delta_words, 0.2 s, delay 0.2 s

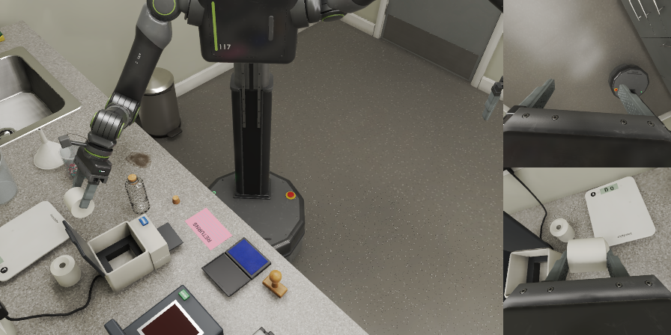R -453 927 737, -43 76 -49, -61 16 78, 58. L 609 709 805, 0 100 0, -100 0 5, 110. Camera 1073, 0 74 67, 100 1 0

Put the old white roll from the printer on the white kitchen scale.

R left 99 down 45 near 11 tipaway 4 ccw 5 tipleft 5 close 7 L left 1 tipaway 0
